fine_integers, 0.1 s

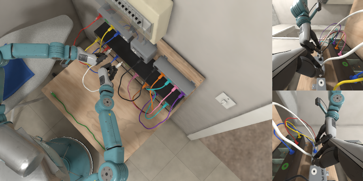R 679 23 277, 78 8 -62, 17 93 33, 0, tips 15 38 125, 17 53 126, 7 44 69. L 689 105 278, 77 -13 -63, -11 94 -33, 0, tips 14 -37 125, 17 -53 126, 7 -44 68. Base. Camera 466 -335 1486, 17 17 -97, 71 -71 0
67876,2304,27680,3743,22269,2881,0,1488,3783,12496,1707,5335,12620,659,4405,6919,68876,10462,27836,-3056,22461,-3268,0,1417,-3727,12537,1651,-5347,12605,665,-4401,6796,0,0,0

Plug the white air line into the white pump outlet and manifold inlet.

69834,2266,27210,3378,22331,3203,0,1581,4794,12198,1824,4376,12324,662,4408,6865,71136,10492,27362,-2553,22397,-3646,0,1575,-4756,12242,1821,-4250,12238,663,-4406,6801,4,1,1
